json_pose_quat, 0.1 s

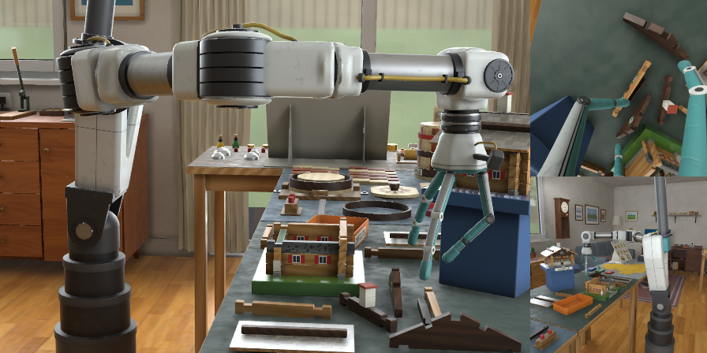R 660 -333 86, 2 -1 -100, -100 4 -2, 160, tips 0 17 189, 105 60 189, -105 60 188. Base. Camera 432 -1606 425, -5 99 -16, 100 6 1
{"arm": {"position": [0.660, -0.333, 0.086], "rotation": [0.003, -0.695, 0.719, -0.008], "gripper": 0.160, "thumb": [0.000, 0.017, 0.189], "index": [0.105, 0.060, 0.189], "middle": [-0.105, 0.060, 0.188]}, "base": [0.000, 0.000, 0.000]}

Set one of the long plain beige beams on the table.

{"arm": {"position": [0.606, -0.323, 0.111], "rotation": [0.001, -0.696, 0.718, -0.006], "index": [0.106, 0.060, 0.188], "middle": [-0.105, 0.061, 0.188]}}
